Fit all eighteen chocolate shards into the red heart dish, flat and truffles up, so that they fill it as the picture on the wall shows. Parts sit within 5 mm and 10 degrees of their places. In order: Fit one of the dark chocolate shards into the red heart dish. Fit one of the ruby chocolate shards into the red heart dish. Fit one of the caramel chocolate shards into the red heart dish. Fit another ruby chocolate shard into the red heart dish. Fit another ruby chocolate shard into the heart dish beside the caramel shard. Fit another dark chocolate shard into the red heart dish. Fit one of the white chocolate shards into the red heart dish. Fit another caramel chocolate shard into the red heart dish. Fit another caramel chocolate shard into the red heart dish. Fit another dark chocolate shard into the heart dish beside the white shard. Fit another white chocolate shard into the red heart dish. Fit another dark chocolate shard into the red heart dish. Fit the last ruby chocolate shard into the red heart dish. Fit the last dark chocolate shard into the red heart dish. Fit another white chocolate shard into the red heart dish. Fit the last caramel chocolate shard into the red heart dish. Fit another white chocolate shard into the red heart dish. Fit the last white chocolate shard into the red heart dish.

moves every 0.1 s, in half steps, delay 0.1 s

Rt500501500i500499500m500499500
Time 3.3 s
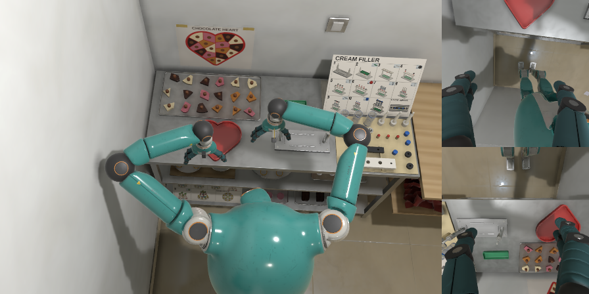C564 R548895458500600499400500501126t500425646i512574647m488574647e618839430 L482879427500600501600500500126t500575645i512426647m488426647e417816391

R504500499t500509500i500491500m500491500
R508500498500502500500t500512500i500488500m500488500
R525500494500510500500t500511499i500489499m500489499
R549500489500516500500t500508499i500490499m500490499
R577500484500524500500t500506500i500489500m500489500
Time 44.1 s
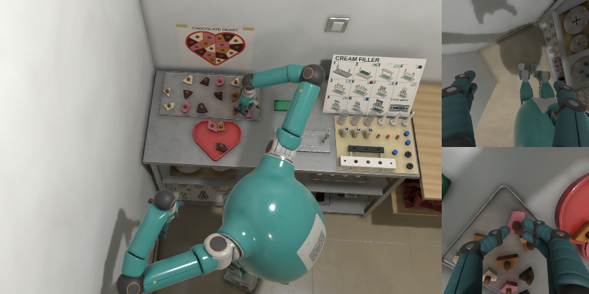C564 R529951525500600500427500431017t500483646i512517647m488517647e587851504 L450904375500600501550499586126t500575645i512426647m488426647e422870309

R500508500t500505500i500495500m500494500
Rt500505500i500495500m500494500
Rt500501500i500499500m500499500
Rt500504498i500497499m500497499
Rt500508496i500495497m500494497
R500494500t500511495i500493496m500492496
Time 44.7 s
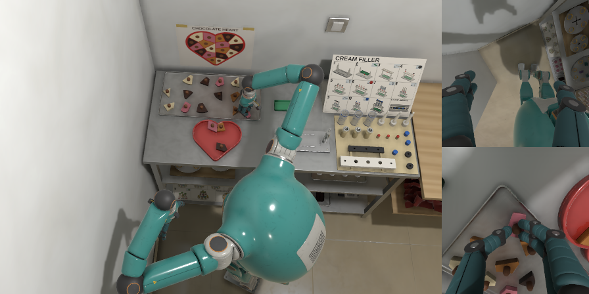C564 R529952525500600500427500431009t500487646i512513647m488512647e587851504 L450904375500600501550499586126t500575645i512426647m488426647e423870309

R500486500t500510496i500493497m500493497
R500474500
R497464499500502500500i500493498
R490460495500508500500
R479464488500516500500
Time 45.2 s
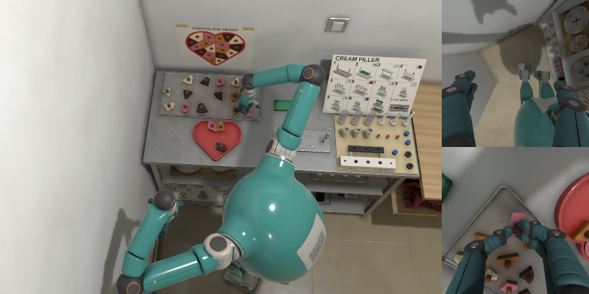C564 R528946524500600500426500432006t500488645i512512646m488511646e588848502 L450904375500600501550499586126t500575645i512426647m488426647e422870309

R454472473500536500500
R430482459500554500500
R422492452500560500500
R422498452501562502500
R422500453499566503500e459646570
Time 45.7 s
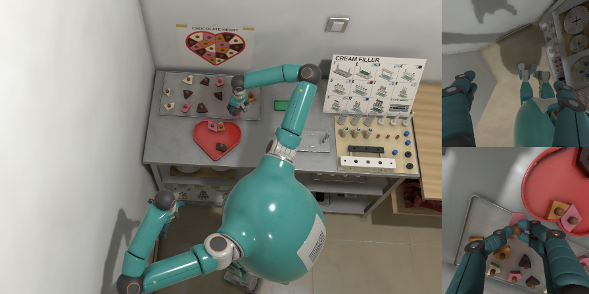C564 R513941515501600500405501467006t500488645i512512646m488511646e583863512 L450904375500600501550499586126t500575645i512426647m488426647e422870309

R417502451499570503500e433654561
R410500447501572502500e403632544
R403502441500578500500e378604526
R396500437500582500500
R406504442500574500500e380544498
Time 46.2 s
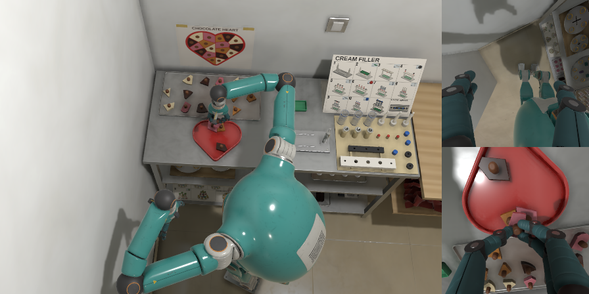C564 R492940502500600500404500527006t500488645i512512646m488511646e563892522 L450904375500600501550499586126t500575645i512426647m488426647e422870309

R426506452501562502500e412514492
R452506469501542502500e445508492
R476508483501522502500e471510495
R489510493498510501500e491506499
R497508499e500504500
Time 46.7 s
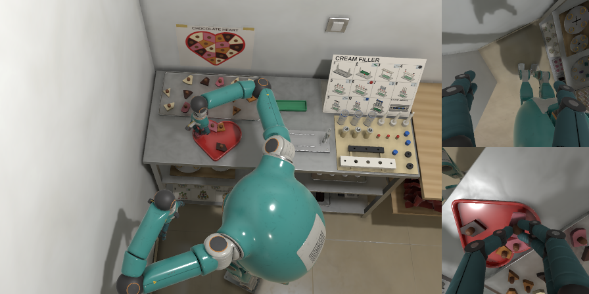C564 R474942491500600500427500568006t500488645i512512646m488511646e541899521 L450905375500600501550499586126t500575645i512426647m488426647e423870309

hold
hold
R500500500
hold
hold
R504508499501502502500
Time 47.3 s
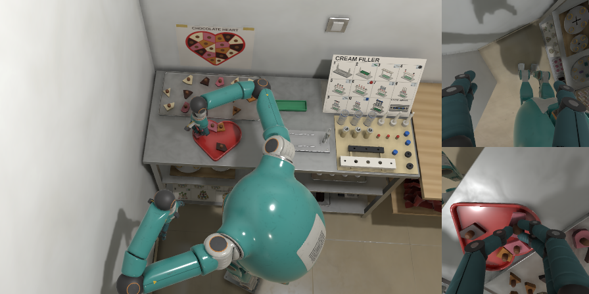C564 R474943491500600499428501569006t500488645i512512646m488511646e541899521 L450904375500600501550499586126t500575645i512426647m488426647e422870309

R508516498501504502500
R508522498
R504524499500502500500
R502522499
R500518500
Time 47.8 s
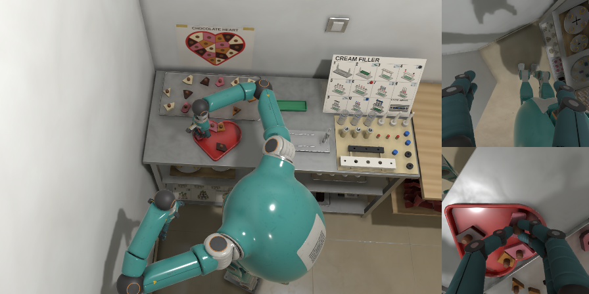C564 R475948490499600500430500571006t500488645i512512646m488511646e543902521 L450904375500600501550499586126t500575645i512426647m488426647e422870309

R497514499
R497512499
R497508499
R498506501
hold
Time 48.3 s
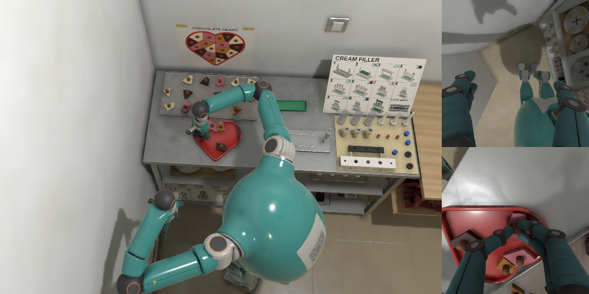C564 R474951490499600500430500571006t500488645i512512646m488511646e543903521 L450904375500600501550499586126t500575645i512426647m488426647e422870309

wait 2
R500500500t500504499i500496499m500497499
R500502500t500501500i500499500m500499500
Rt500499500i500501500m500501500
Rt500497500i500503500m500503500
R500496500t500496500i500504500m500504500
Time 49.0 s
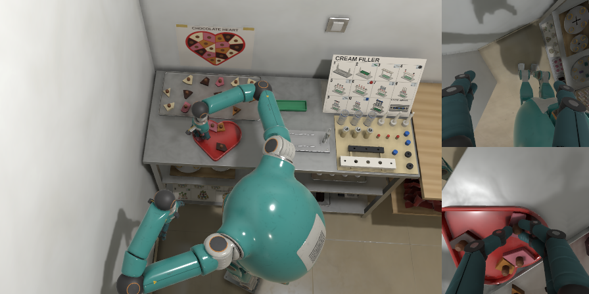C564 R474951490499600500430500571009t500486645i512514647m488513647e543903521 L450904375500600501550499586126t500575645i512426647m488426647e422870309

R500488500t500492500i500508500m500509500
R500476500
R499470503t500495500i500504500m500505500
R492470513500502500500
R484472530500504500500
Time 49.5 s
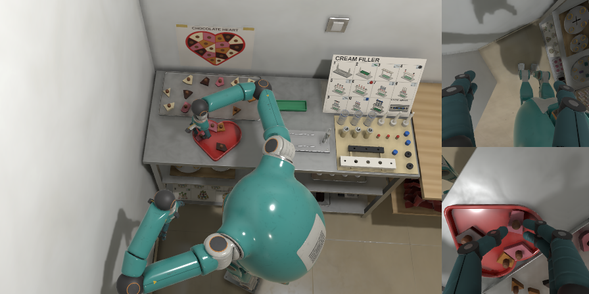C564 R474946491499600500430500571025t500479646i512521647m488521647e542901521 L450904375500600501550499586126t500575645i512426647m488426647e422870309

R475480552500506500500
R465488574500508500500
R457498589500510500500
R452504599502512499500
R452508601502512499500
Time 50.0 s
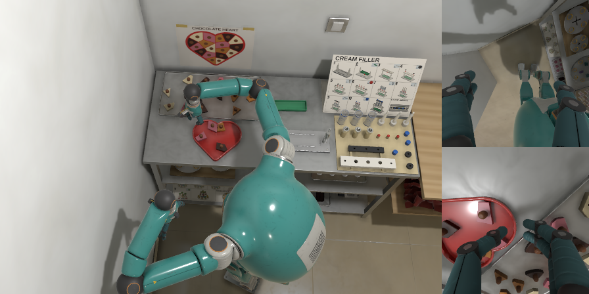C564 R465943509500600499435500576026t500478646i512521647m488521647e539899521 L450904375500600501550499586126t500575645i512426647m488426647e422870309

R455510596502510499500
R462512579502508499500
R469514562503508501500
R481510540
R490506520
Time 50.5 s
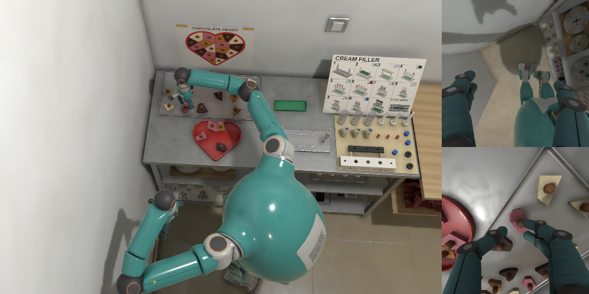C564 R455946530500600499442501582026t500478646i512521647m488521647e528899518 L450904375500600501550499586126t500575645i512426647m488426647e422870309

hold
R498502501500500500500
hold
hold
hold
R503512497t500505500i500495500m500495500
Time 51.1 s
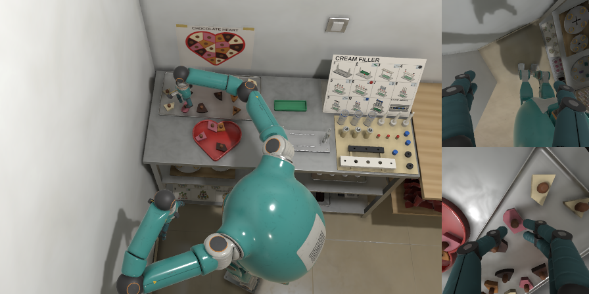C564 R454946532500600500442500582026t500478646i512521647m488521647e527899517 L450904375500600501550499586126t500575645i512426647m488426647e422870309

R504524492
R503528495t500505500i500495500m500495500
R501524497t500505500i500494500m500494500
R500516500t500505500i500495500m500495500
R500506500t500505500i500494500m500494500
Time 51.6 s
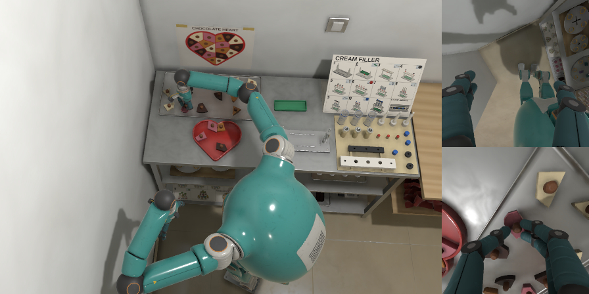C564 R454952531500600500442500582012t500485646i512514647m488514647e528902517 L450904375500600501550499586126t500575645i512426647m488426647e422870309

R500502500t500501500i500494500m500494500
Rt500502499i500498499m500498499
R500504500t500506498i500496498m500496498
R500502500t500510496i500495497m500494497
R500496500t500511495i500493497m500493497
R500486500m500492497
R505474496500494500500t500510496i500493497e506480505
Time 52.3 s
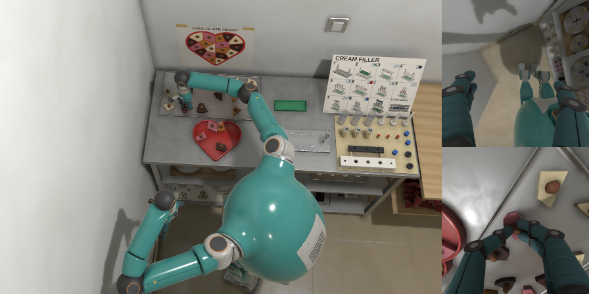C564 R454952531500600500442500582007t500487645i512511647m488511647e528902517 L450905375500600501550499586126t500575645i512426647m488426647e422870309

R513464489500484500500
R525462479500466500500
R538464469500448500500
R552472458499430498500
R560480451499420498500
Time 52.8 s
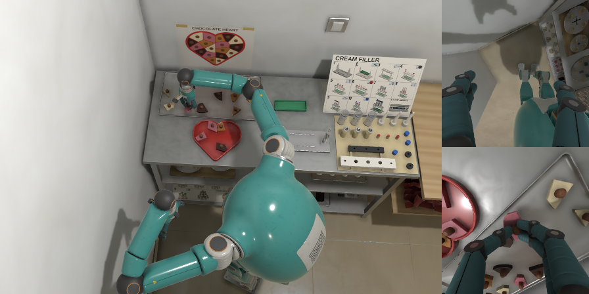C564 R461942525500600500420500560006t500488645i512511646m488511647e537897520 L450905375500600501550499586126t500575645i512426647m488426647e423870309

R561490449499416498500
R561496449499414498500
R563500446497414499500
R563500446497414499500
R563500448499414498500e555472501
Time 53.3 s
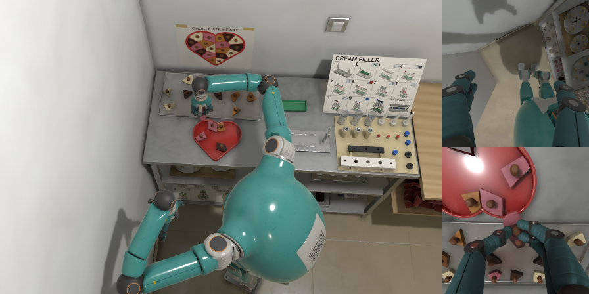C564 R477941513500600501400500492006t500488645i512511646m488511647e550894522 L450905375500600501550499586126t500575645i512426647m488426647e423870309

R563500448499414498500
R561500449497416499500
R558500452497420499500
R550502459499432498500
R538504469499448498500
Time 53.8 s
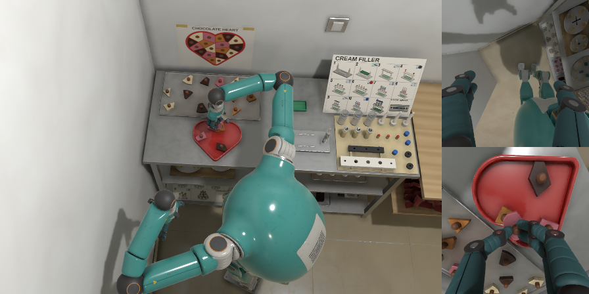C564 R495941498500600500441500419006t500488645i512511646m488511647e567885522 L450904375500600501550499586126t500575645i512426647m488426647e423870309

R523506480499468498500
R512508490500484500500
R503508497
R500506500
R500504500497500499500
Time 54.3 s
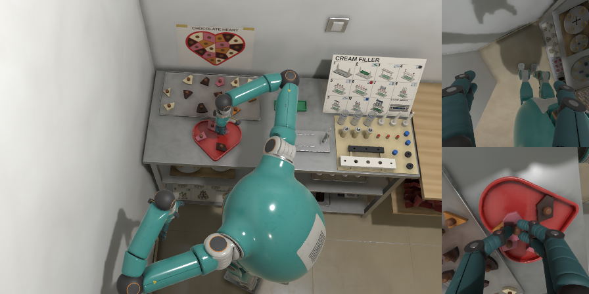C564 R500942494500600501459500409006t500488645i512511646m488511647e570883521 L450904375500600501550499586126t500575645i512426647m488426647e423870309

hold
R500500500500500500500
hold
hold
R500508500498502501500
R501516502497502503500
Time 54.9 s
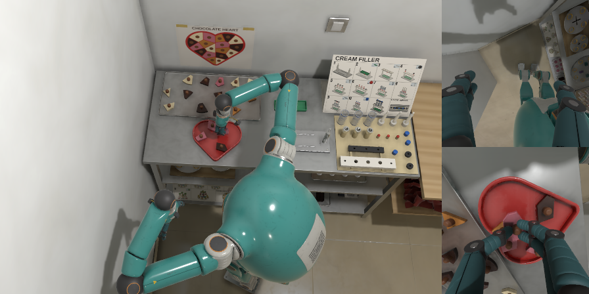C564 R500943494500600500459500409006t500488645i512511646m488511647e570884521 L450904375500600501550499586126t500575645i512426647m488426647e423870309

R503522501
R502522499
R499520498500502500500m500491496
R500516500
R501512502
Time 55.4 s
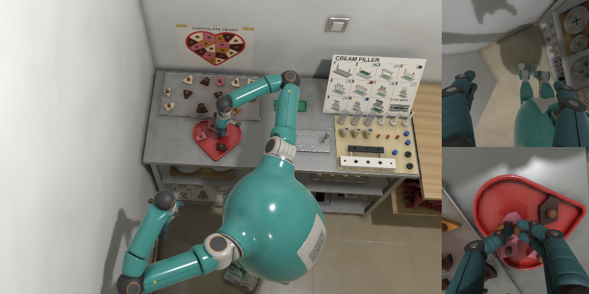C564 R500948494499600498458498409006t500488645i512511646m488511647e571885521 L450904375500600501550499586126t500575645i512426647m488426647e423870309

R499512503500498500500
R499510503
R499506503
hold
hold
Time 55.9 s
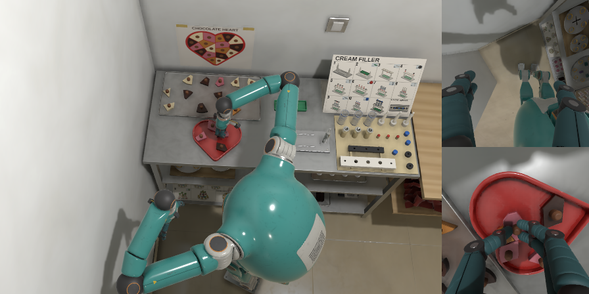C564 R499951495499600498459498409006t500488645i512510646m488511647e571886521 L450904375500600501550499586126t500575645i512426647m488426647e423870309

hold
R500502500t500505498i500497499m500496498
Rt500499500i500499500m500499500
Rt500498500i500501500m500501500
Rt500498500i500503500m500503500
R500494500t500497500i500504500m500504500
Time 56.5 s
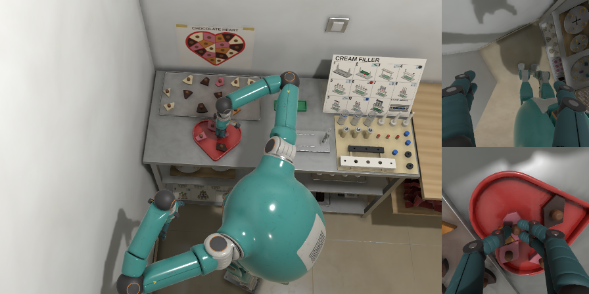C564 R500951495499600498459498409009t500485646i512511647m488512647e571886521 L450904375500600501550499586126t500575645i512426647m488426647e423870309

R500486500t500493500i500509500m500509500
R500478500m500507500
R499472504
R498470520
R498472539
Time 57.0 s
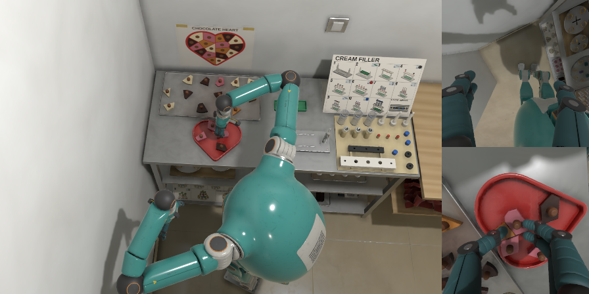C564 R499945496499600498459498409025t500478646i512521647m488521647e572883521 L450904375500600501550499586126t500575645i512426647m488426647e423870309

R495480569500498500500
R491488597502498499500
R490496619
R489502630501500497500
R489508631
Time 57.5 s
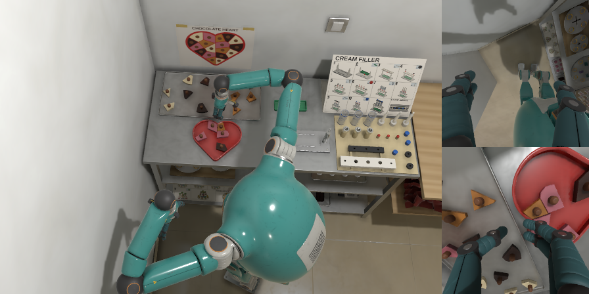C564 R497942520499600498459498409026t500478646i512521647m488521647e573881520 L450904375500600501550499586126t500575645i512426647m488426647e423870309

R489512625504498499500
R492514607e473524507
R493514582e470518505
R495510550
R498506526
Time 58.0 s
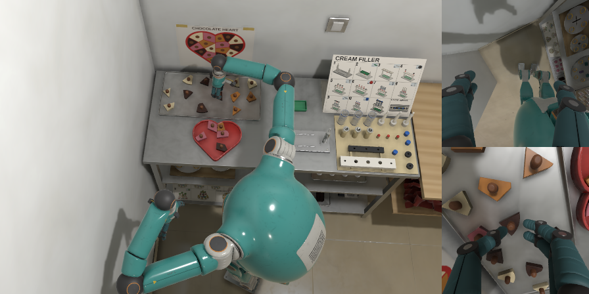C564 R495945549500600499460499408026t500478646i512521647m488521647e565889522 L450904375500600501550499586126t500575645i512426647m488426647e423869309

R499508509
R499500503502500499500
hold
hold
hold
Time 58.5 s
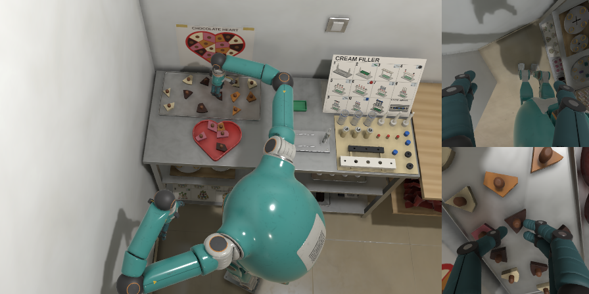C564 R495946550500600500460500408026t500478646i512521647m488521647e564889522 L450904375500600501550499586126t500575645i512426647m488426647e423870309

R500512500t500505500i500495500m500495500
R500524500
R500528500t500505500i500495500m500495500
R500524500t500505500i500495500m500494500
R500516500t500505500i500495500m500495500
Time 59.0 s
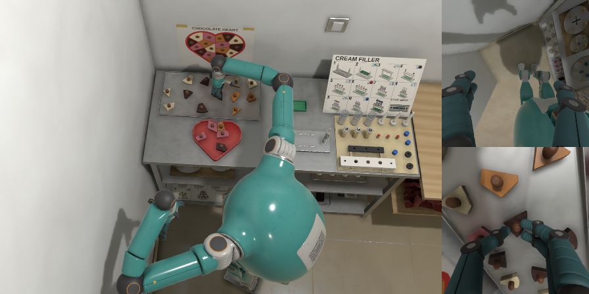C564 R495951550500600500460500408014t500484646i512515647m488515647e565891522 L450904375500600501550499586126t500575645i512426647m488426647e423870309

Rt500505500i500495500m500494500
R500502500t500505500i500494500m500494500
Rt500502499i500498499m500498499
Rt500506497i500496498m500496498
Rt500509495i500493496m500494496
R500494500t500510496i500492497m500493497
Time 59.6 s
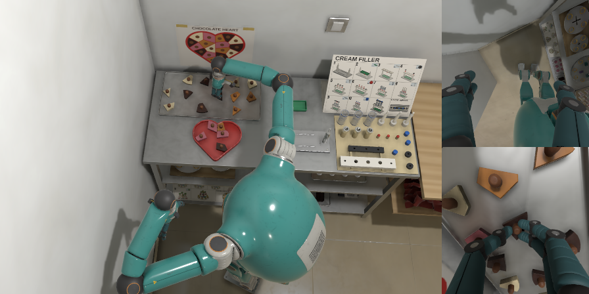C564 R495952550500600500460500408007t500488645i512512647m488511647e565892522 L450904375500600501550499586126t500575645i512426647m488426647e423870309

R499486498t500510496m500493497
R495474491500504500500
R491466480500510500500i500492497
R480462458500522500500
R469464434500532500500
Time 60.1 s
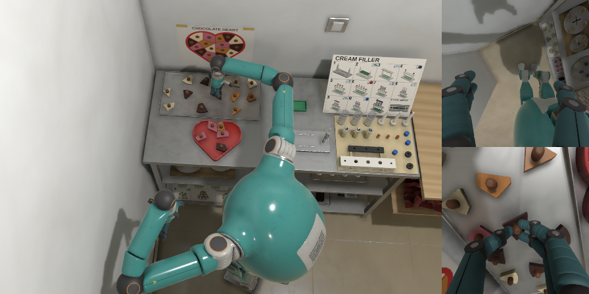C564 R493945545500600500452500412006t500488645i512512647m488511646e564889522 L450904375500600501550499586126t500575645i512426647m488426647e423870309

R458472415501542502500
R452482402500548500500
R450490396498552501500e459514503
R450498396498552501500e450516501
R453500398498552501500
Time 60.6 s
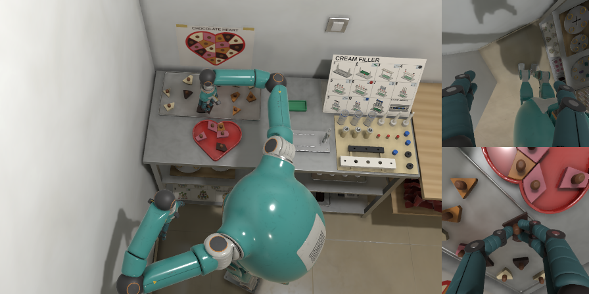C564 R480941519500600500420501441006t500488645i512512647m488511646e555892523 L450905375500600501550499586126t500575645i512426647m488426647e422870309

R454500401499550503500
R461504418499542503500
R469506436498532501500
R481508460500520500500
R490508482500510500500
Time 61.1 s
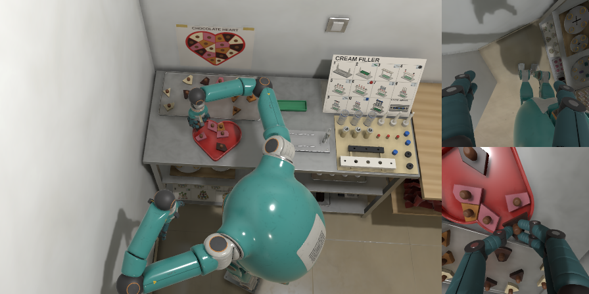C564 R471941499500600500405500470006t500488645i512512647m488511646e543897521 L450904375500600501550499586126t500575645i512426647m488426647e422870309

R498508494
R499506498
R500504500
hold
hold
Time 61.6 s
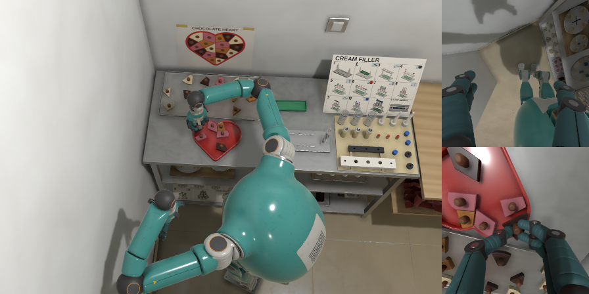C564 R471943498500600500404500472006t500488645i512512647m488511646e541899521 L450904375500600501550499586126t500575645i512426647m488426647e422870309

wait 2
R500506500498502501500
R500514500496504499500
R500520500
R500522500
R502520499
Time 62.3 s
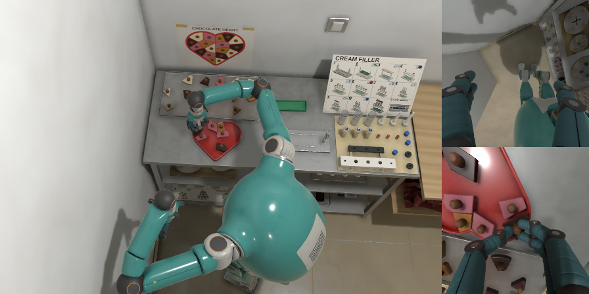C564 R471946498500600498403500474006t500488645i512512647m488511646e541900521 L450904375500600501550499586126t500575645i512426647m488426647e422870309

R500516500
R497512499
R497512499
R497510497
R497506497
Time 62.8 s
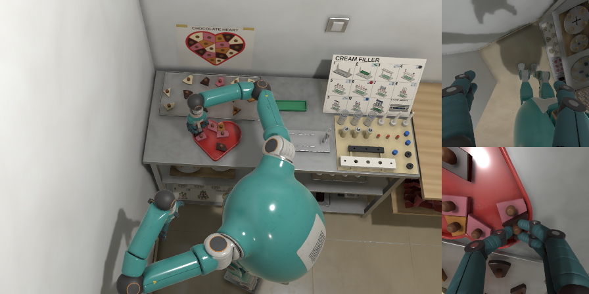C564 R470951498500600498403500474006t500488645i512512647m488511646e541902521 L450904375500600501550499586126t500575645i512426647m488426647e422870309

hold
hold
R500502500t500506497i500493497m500495498
Rt500502499i500498499m500498499
Rt500499500i500501500m500501500
Rt500498500i500502500m500502500
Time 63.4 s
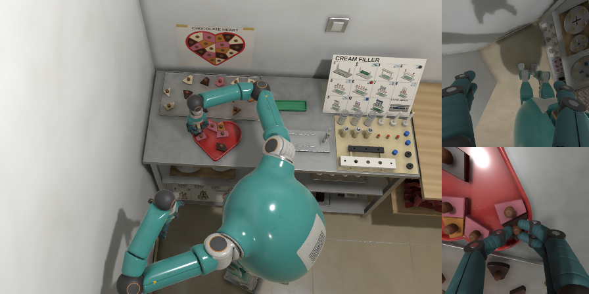C564 R470951497500600498403500474007t500487645i512513647m488511646e541903521 L450904375500600501550499586126t500575645i512426647m488426647e422870309

R500494500t500497500i500503500m500503500
R500486500t500496500i500504500m500504500
R500478500t500493500i500507500m500508500
R497472503498498501500
R487468512498492501500t500496500
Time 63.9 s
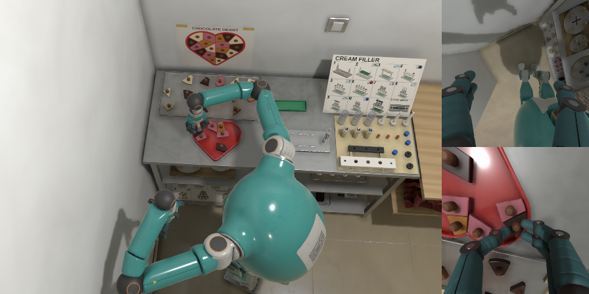C564 R470947498500600498404499473022t500480645i512520647m488519646e541901521 L450904375500600501550499586126t500575645i512426647m488426647e422870309

R474472525500482500500
R456480546502466499500t500499500
R437490564503452501500
R424498579503442501500
R418504585503436501500
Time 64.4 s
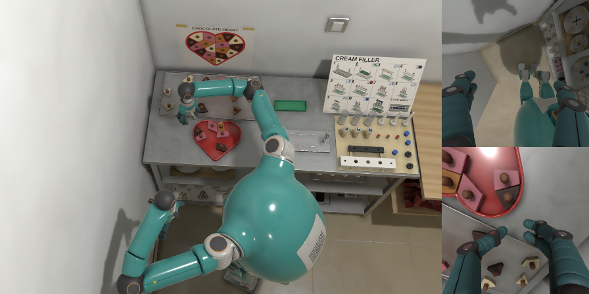C564 R456942511500600498419499442026t500478645i512521647m488521646e529899518 L450904375500600501550499586126t500575645i512426647m488426647e422870309

R421508582503438501500
R428512576503442501500
R435514567504450501500
R443514558504456501500
R461512542503468501500
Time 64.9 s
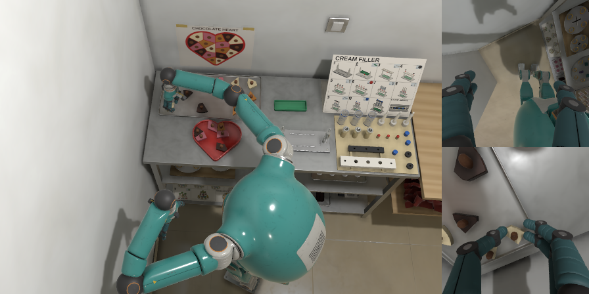C564 R439945529501600499454499411026t500478645i512521647m488521646e512896510 L450904375500600501550499586126t500575645i512426647m488426647e422870309

R478508524503482501500
R491506511
hold
hold
hold
hold
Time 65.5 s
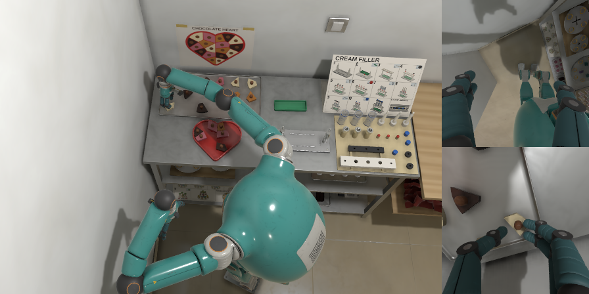C564 R434946534500600500465500406026t500478645i512521647m488521646e503894504 L450904375500600501550499586126t500575645i512426647m488426647e422870309

R496512499t500505500i500495500m500495500
R491522499501500502500
R493526498t500505500i500495500m500495500
R499520498t500505500i500494500m500495500
R500514500t500505500i500495500m500495500
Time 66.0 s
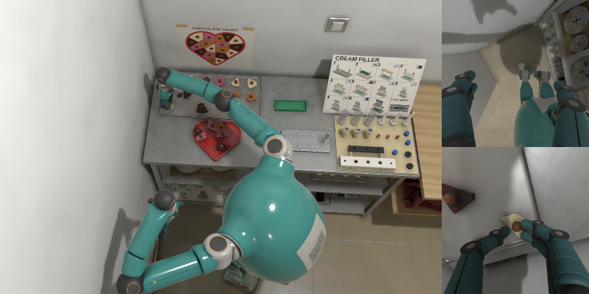C564 R433951533499600500465500406016t500483645i512516647m488516647e502896503 L450905375500600501550499586126t500575645i512426647m488426647e422870309

R501506502t500505500i500494500m500495500
R500502500t500505500i500497500m500495500
Rt500499500i500499500m500495500
Rt500503498i500496498m500498499
Rt500507497i500494498m500496498
R500496500t500510496i500493497m500496497
